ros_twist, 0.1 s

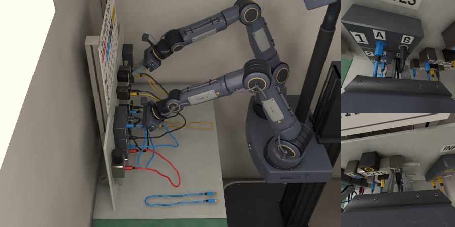R 673 -126 343, 74 3 -67, -1 -100 -6, 23. L 672 107 253, 73 -8 -68, -1 -99 11, 13. Base. Camera 555 1254 1466, -2 -71 -71, -100 2 0

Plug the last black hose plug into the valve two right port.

right_twist: {linear: {x: 0.000, y: 0.000, z: 0.000}, angular: {x: 0.00, y: 0.00, z: 0.00}}
right_gripper: {position: 0.023}
left_twist: {linear: {x: 0.017, y: 0.002, z: 0.001}, angular: {x: 0.00, y: 0.00, z: 0.00}}
left_gripper: {position: 0.000}
cmd_vel: {linear: {x: 0.000, y: 0.000}, angular: {z: 0.00}}
